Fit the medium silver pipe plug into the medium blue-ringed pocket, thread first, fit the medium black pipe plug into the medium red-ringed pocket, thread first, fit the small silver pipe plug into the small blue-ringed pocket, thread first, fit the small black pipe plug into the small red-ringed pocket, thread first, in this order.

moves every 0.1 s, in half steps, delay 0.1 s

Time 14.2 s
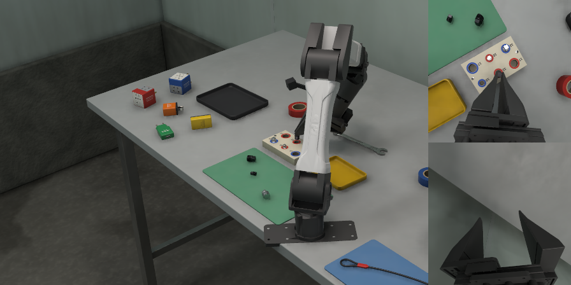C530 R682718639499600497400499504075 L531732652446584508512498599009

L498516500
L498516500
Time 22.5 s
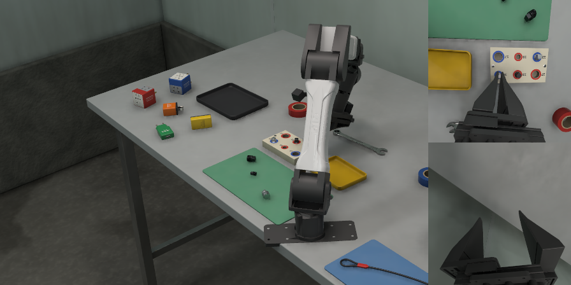C530 R682718639499600497400499504075 L536733642460590485459497591006

L500510500500500502500
L500510500500502502500
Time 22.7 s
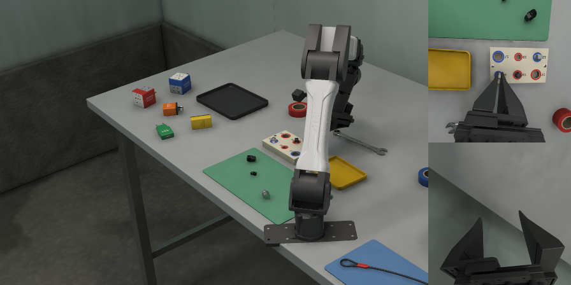C530 R682718639499600497400499504075 L537734642459590485459497591006

L500512498
L500512498
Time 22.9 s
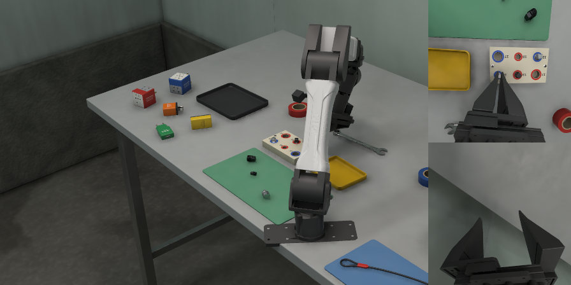C530 R682718639499600497400499504075 L536734642459590486460496591006

L500514498
L500514500500500502500
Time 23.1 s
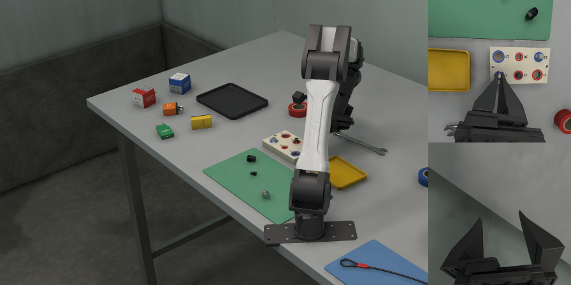C530 R682718639499600497400499504075 L537735642459590486460496592006

L500516500
hold
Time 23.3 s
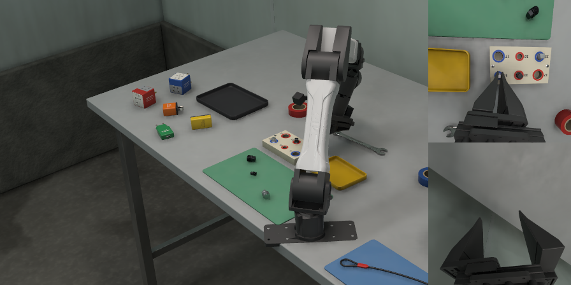C530 R682718639499600497400499504075 L537736642459590486460496591006

L500508498
hold
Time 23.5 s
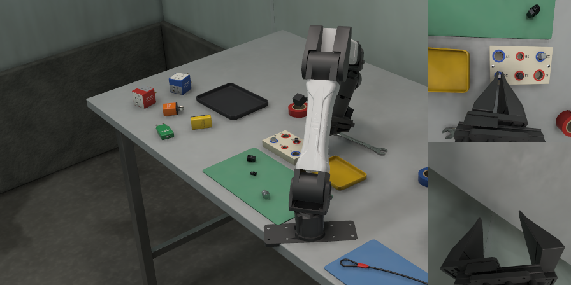C530 R682718639499600497400499504075 L537737642459590486460496591006

hold
L498508500500500502510
hold
L502506498
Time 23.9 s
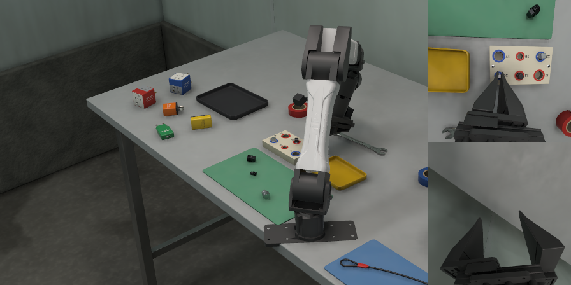C530 R682718639499600497400499504075 L536737643459590485459496591015

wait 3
L498492498500498500500
L497480497502494498500
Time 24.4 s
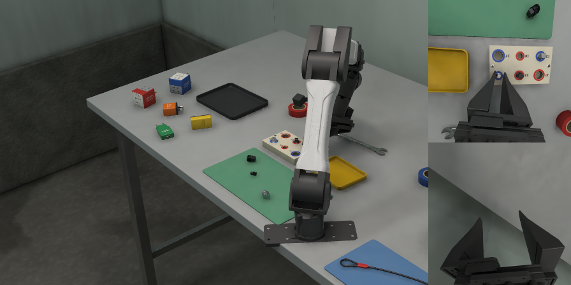C530 R682718639499600497400499504075 L537737643459590486460496591016

L493472494503484497500
L485470493503470495505
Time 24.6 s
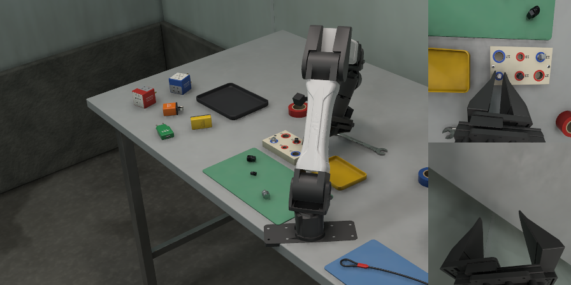C530 R682718639499600497400499504075 L536736642459590485458496591016

L474482486503452495500
L466494480501438494500
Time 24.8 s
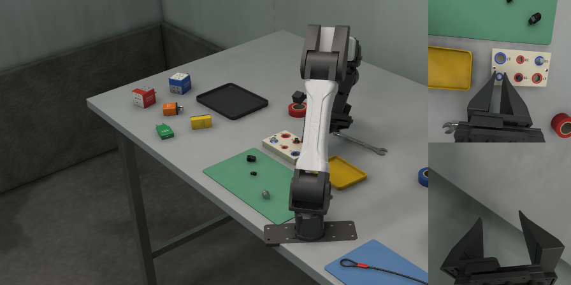C530 R682718639499600497400499504075 L535734641461590482451497587021

L461504475499428494500
L461506475497424495500
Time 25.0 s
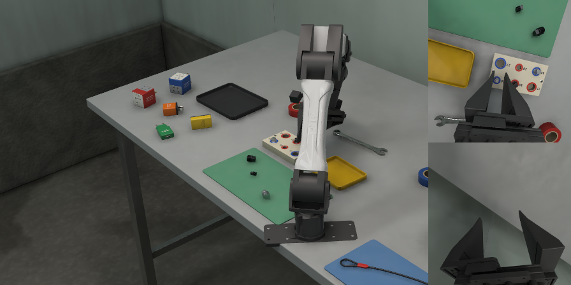C530 R682718639499600497400499504075 L532733639467591476436497577021

L463508475497426495500
L462506477497424495500
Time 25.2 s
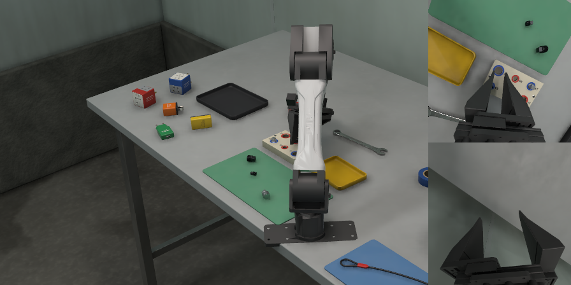C530 R682718639499600497400499504075 L528733637475592469419498559021

L462506477497424497500
L463506475495424497500
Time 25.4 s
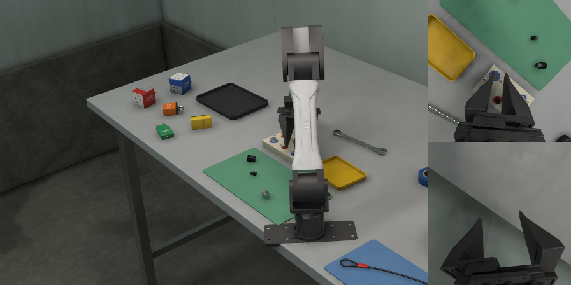C530 R682718639499600497400499504075 L525734635485592463407500538021

L463506475495424497500
L463506475493424496500
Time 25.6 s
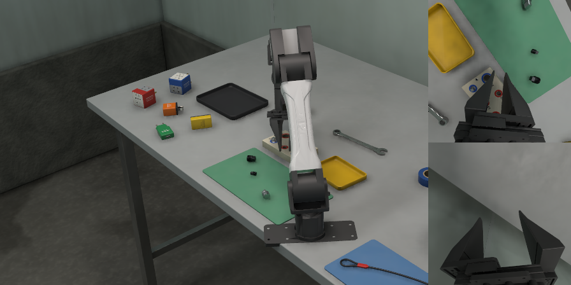C530 R682718639499600497400499504075 L521734633495592460401501514021

L463506473491424496500
L465506475491424496500
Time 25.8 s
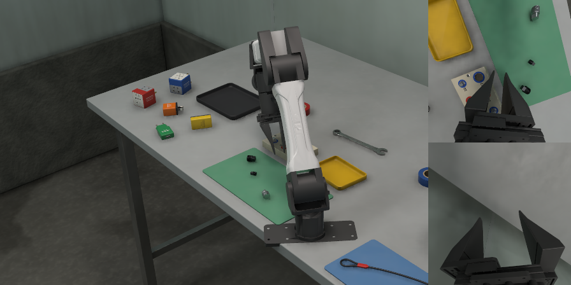C530 R682718639499600497400499504075 L517735631506591459401502489021

L463506475489424495500
L462506477487424495500
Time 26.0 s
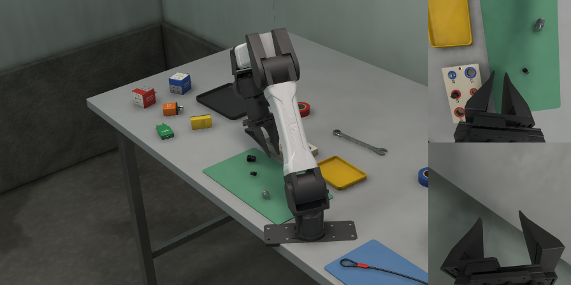C530 R682718639499600497400499504075 L514735629517590460406502466021

L464504479487424495500
L466504480487424495500
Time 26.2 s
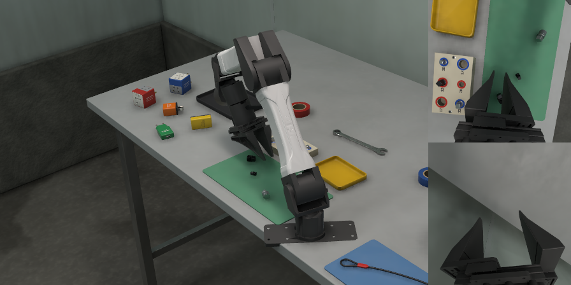C530 R682718639499600497400499504075 L510736627528588462417502444021

L466506478487426493500
L470510479487432493500
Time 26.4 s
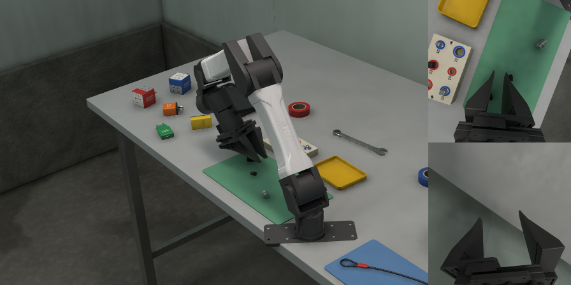C530 R682718639499600497400499504075 L507736625537587467433501426021

L475514484489446493500
L484516490491462494500
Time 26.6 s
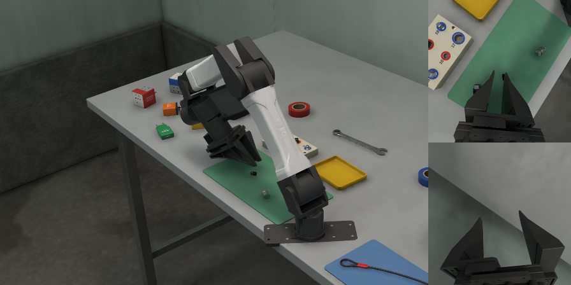C530 R682718639499600497400499504075 L503737623546585473452498412021

L491516496495478495500
L497514497
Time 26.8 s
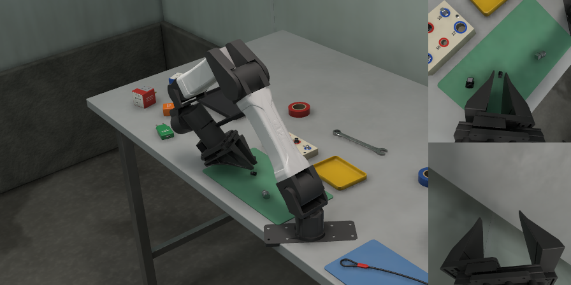C530 R682718639499600497400499504075 L502738622551583477464497407021

L500510498
hold
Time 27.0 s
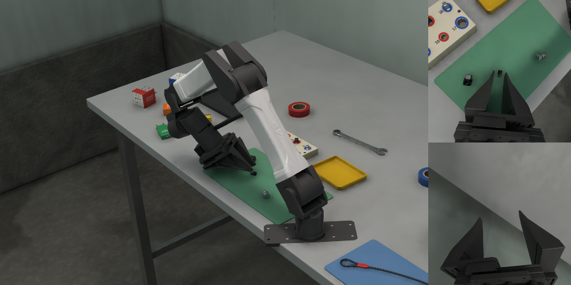C530 R682718639499600497400499504075 L501739621552582478467496406021

hold
hold
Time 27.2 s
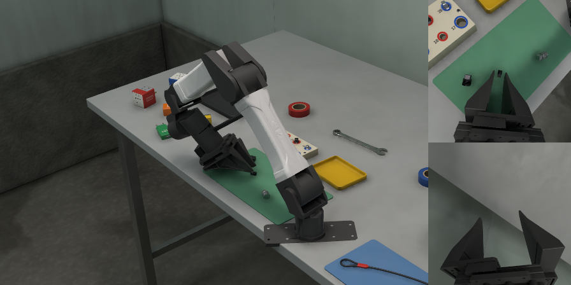C530 R682718639499600497400499504075 L501739621552582478467496406021

L497510497498496502500
L495514497
L495518497498498502500
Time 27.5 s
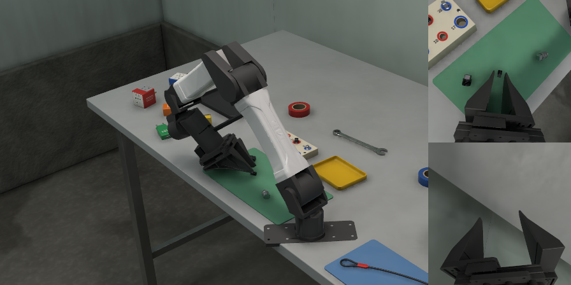C530 R682718639499600497400499504075 L501740621552583478467496406021

L496520499
L498518500
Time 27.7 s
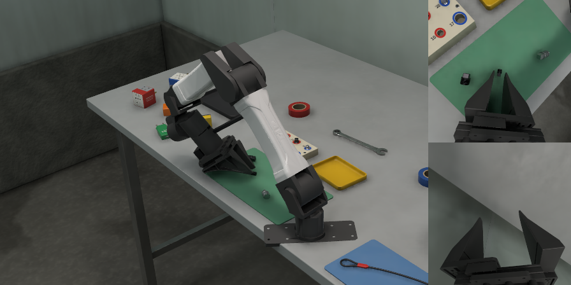C530 R682718639499600497400499504075 L500741621552583478468495405021

L498512498
L498508498
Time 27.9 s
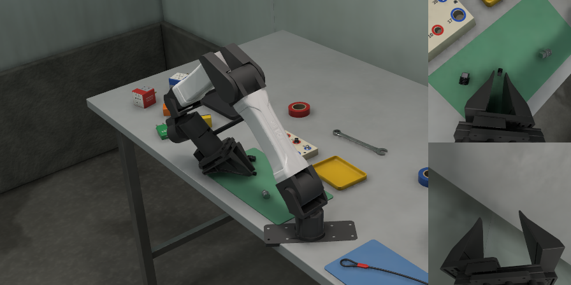C530 R682718639499600497400499504075 L500743621552583478468495405021

L498508498
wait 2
L498508498498500500486
hold
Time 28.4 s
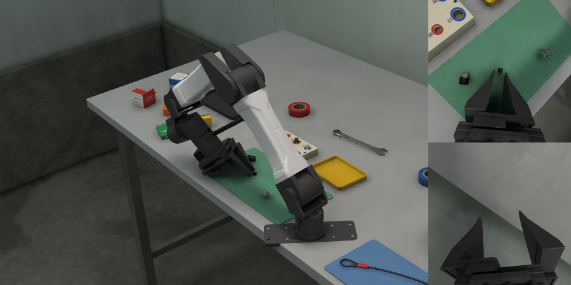C530 R682718639499600497400499504075 L500743621552583478468495405021

hold
L498512498500498502497
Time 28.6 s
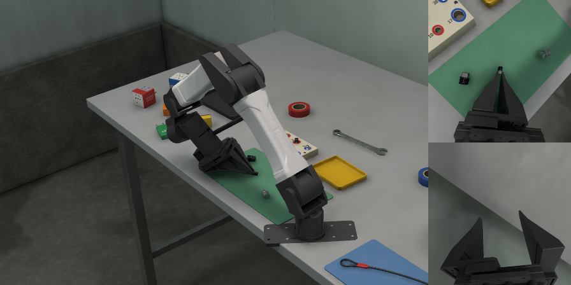C530 R682718639499600497400499504075 L500742621552583478468495406006

hold
hold
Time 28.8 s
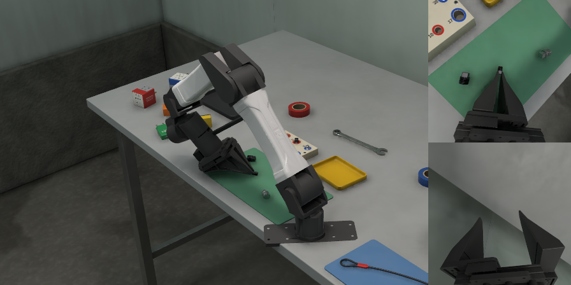C530 R682718639499600497400499504075 L500742621552583478468495405006

L498512498500500500507
hold
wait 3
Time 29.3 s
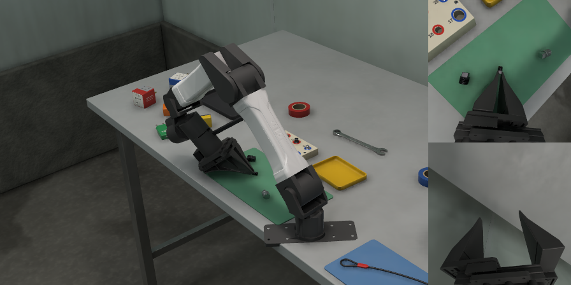C530 R682718639499600497400499504075 L500742621552583478468495405006

hold
hold
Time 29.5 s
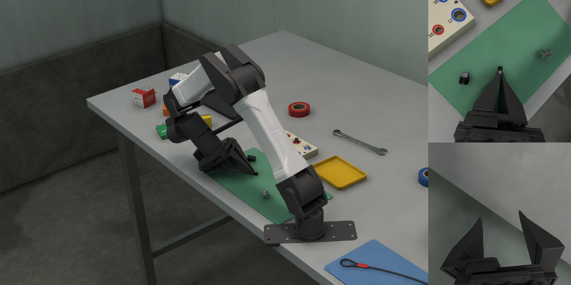C530 R682718639499600497400499504075 L500742621552583478468495405006

hold
L500494500
L502478502502500500500
L503464505510506500500
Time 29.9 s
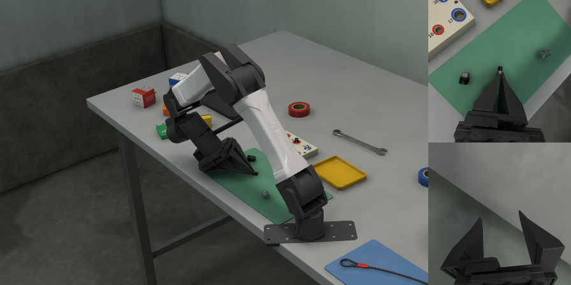C530 R682718639499600497400499504075 L501742621552583478468495405006

L506458512520512501500
L512464519534524502500
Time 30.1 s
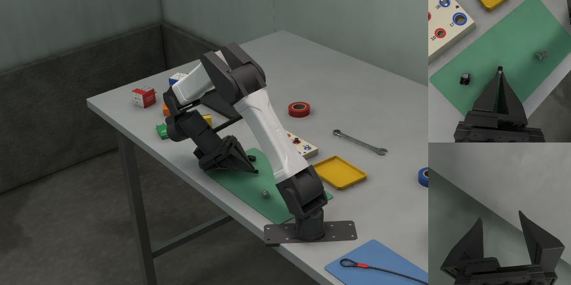C530 R682718639499600497400499504075 L501739621552583479467496406006

L519476525547534502500
L524488528554542504500
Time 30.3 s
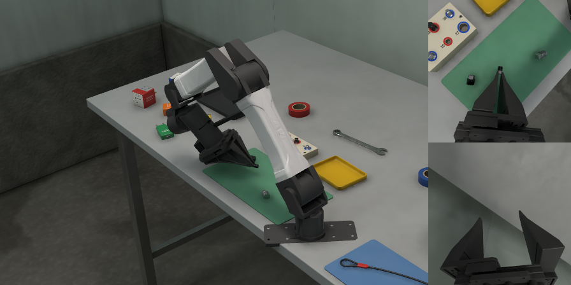C530 R682718639499600497400499504075 L502736623551585483461505408006

L526492529557546503500
L526494529558548505500
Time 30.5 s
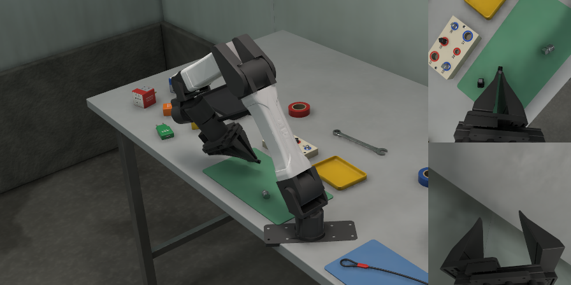C530 R682718639499600497400499504075 L504735625548587491449519416006

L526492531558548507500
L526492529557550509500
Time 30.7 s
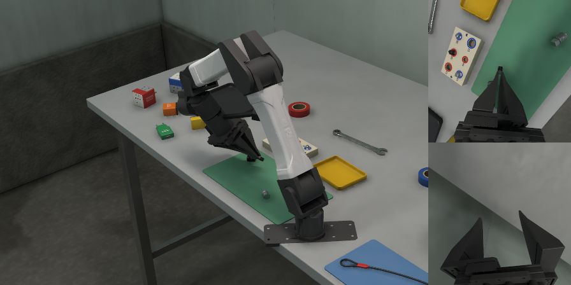C530 R682718639499600497400499504075 L506734628546589500437533429006

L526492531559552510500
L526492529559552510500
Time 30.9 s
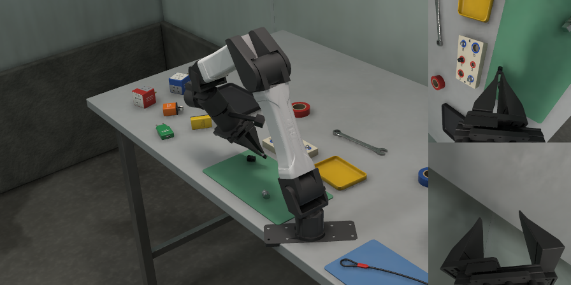C530 R682718639499600497400499504075 L508734631544589510426542447006

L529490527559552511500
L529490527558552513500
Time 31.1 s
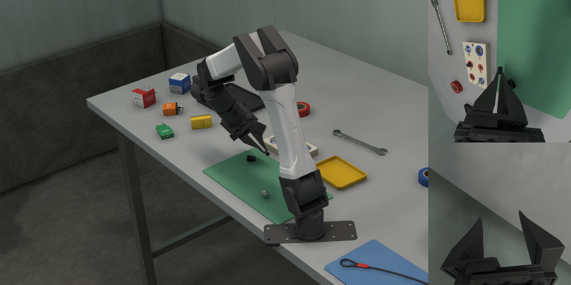C530 R682718639499600497400499504075 L510733633543588519418547469006

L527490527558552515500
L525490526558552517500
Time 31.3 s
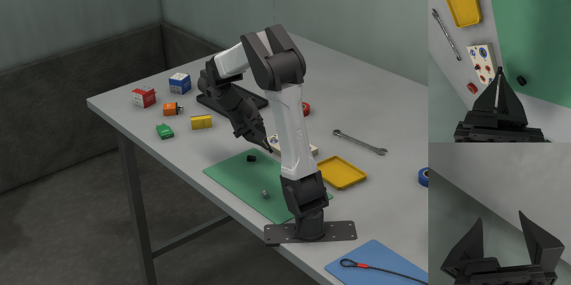C530 R682718639499600497400499504075 L513733636543585528412547493006

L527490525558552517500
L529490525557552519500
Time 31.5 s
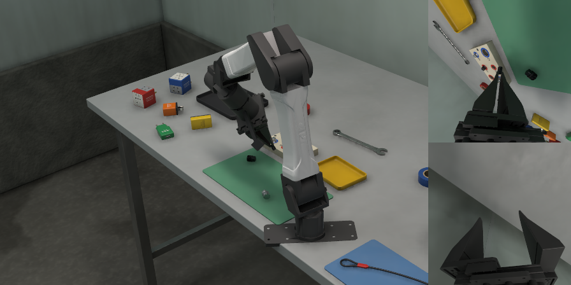C530 R682718639499600497400499504075 L515732639544582537410541516006

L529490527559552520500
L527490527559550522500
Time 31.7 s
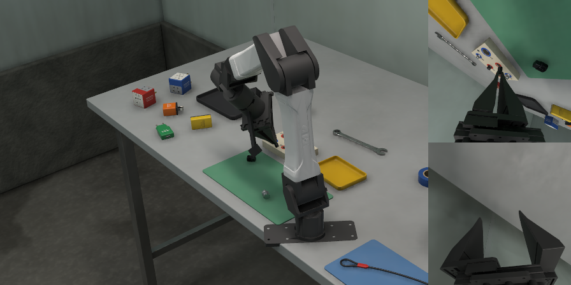C530 R682718639499600497400499504075 L517731641546577544412531537006

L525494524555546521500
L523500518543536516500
